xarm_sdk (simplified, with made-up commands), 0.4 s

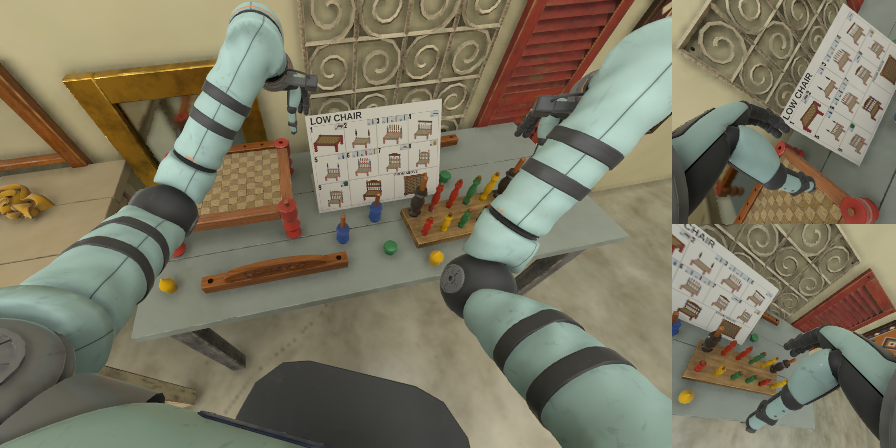R 534 -212 414, 0 0 -100, 100 0 0, 81, tips 13 -10 103, 18 89 104, 3 90 105. L 597 212 380, -1 0 -100, -100 -3 1, 61, tips 13 -2 105, 20 -73 106, 5 -77 105. Base. Head 12 50. Camera 99 17 713, 58 14 -80, 21 -98 -1
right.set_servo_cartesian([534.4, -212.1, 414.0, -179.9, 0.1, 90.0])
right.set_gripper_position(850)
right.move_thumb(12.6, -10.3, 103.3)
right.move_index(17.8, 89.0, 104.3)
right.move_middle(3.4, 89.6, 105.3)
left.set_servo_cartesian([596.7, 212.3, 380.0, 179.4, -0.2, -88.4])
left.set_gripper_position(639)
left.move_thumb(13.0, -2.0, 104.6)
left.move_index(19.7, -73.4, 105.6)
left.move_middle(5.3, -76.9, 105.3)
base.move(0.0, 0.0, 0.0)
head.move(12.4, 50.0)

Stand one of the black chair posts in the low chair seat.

right.set_servo_cartesian([534.3, -212.1, 414.1, -179.9, 0.1, 90.0])
left.set_servo_cartesian([675.5, 233.6, 344.8, 180.1, -0.1, -85.6])
left.set_gripper_position(409)
left.move_thumb(14.0, -22.1, 103.6)
left.move_index(19.7, -63.8, 105.5)
left.move_middle(5.3, -66.1, 104.3)
